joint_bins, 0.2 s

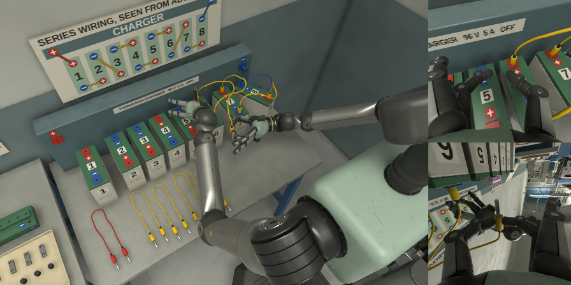R joints 47 40 -88 83 13 32 -34, 584 3 961, 33 95 0, -95 33 -1, 9, tips 0 -15 128, 23 87 141, 0 11 130, -23 77 145. L joints 28 8 -26 84 -7 -50 108, 768 72 972, 81 -20 -55, -30 -95 -11, 22, tips 0 20 144, 23 -90 138, 0 -19 146, -23 -94 136. Torso joints 812. Base. Camera 7 451 1918, 48 -31 -82, -51 -86 2

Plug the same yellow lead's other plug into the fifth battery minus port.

128 122 128 128 127 122 126 0 128 128 128 128 128 128 128 128 128 128 128 128 106 137 144 169 108 108 139 52 128 128 128 128 124 124 128 128 128 128 128 128 128 128 128 128
